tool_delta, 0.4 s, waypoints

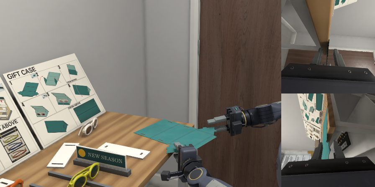R 265 548 1331, -98 15 -13, 12 96 24, 32. L 112 552 1126, -22 1 97, 1 -100 1, 32. Base. Camera 554, -1 29 96, 100 3 0

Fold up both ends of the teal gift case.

R499500500500500500501 L502499502500500500468 B500501500
